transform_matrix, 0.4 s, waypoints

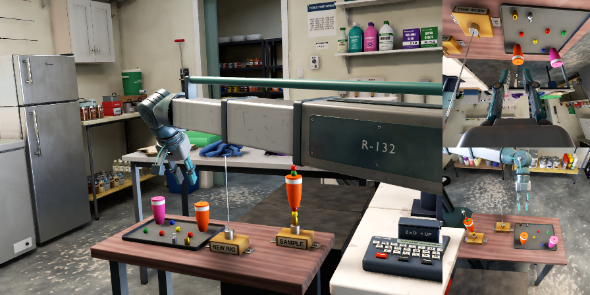R 762 -433 969, 6 -53 -84, 99 12 0, 26. Camera 169 520 1229, 45 -88 -16, -89 -45 -5
matrix: -0.098 0.993 0.062 0.762 0.837 0.116 -0.534 -0.433 -0.538 -0.001 -0.843 0.969; gripper: 0.026

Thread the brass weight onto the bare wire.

matrix: 0.002 1.000 0.002 0.757 0.819 0.000 -0.574 -0.407 -0.574 0.003 -0.819 0.844
